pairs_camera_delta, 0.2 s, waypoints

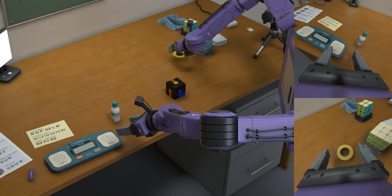R 151 -223 2189, -23 3 97, 96 -17 23, 88. L -69 96 1675, -69 15 71, 58 -47 66, 63. Camera 1134, 0 -82 -57

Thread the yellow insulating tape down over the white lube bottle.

R: position x=+0 y=+13 z=+19 grip=-9 | L: position x=+0 y=+0 z=+0
